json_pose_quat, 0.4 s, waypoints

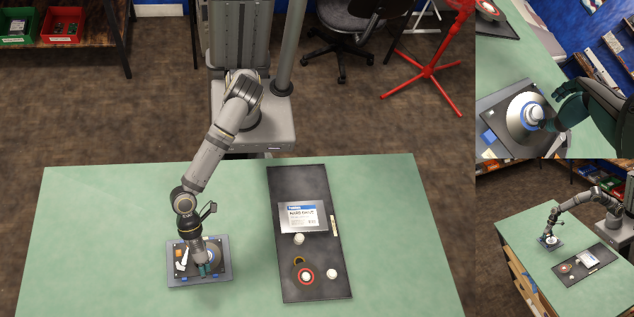R 586 -136 57, 7 2 -100, 97 24 8, 48, tips 13 9 104, 17 70 105, 4 70 105. Base. Camera 899 -90 1190, -50 5 -87, 5 100 3
{"arm": {"position": [0.586, -0.136, 0.057], "rotation": [0.023, 0.614, 0.788, 0.032], "gripper": 0.048, "thumb": [0.013, 0.009, 0.104], "index": [0.017, 0.070, 0.105], "middle": [0.004, 0.070, 0.105]}, "base": [0.000, 0.000, 0.000]}

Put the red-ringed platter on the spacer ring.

{"arm": {"position": [0.586, -0.135, 0.067], "gripper": 0.049, "middle": [0.004, 0.069, 0.105]}}
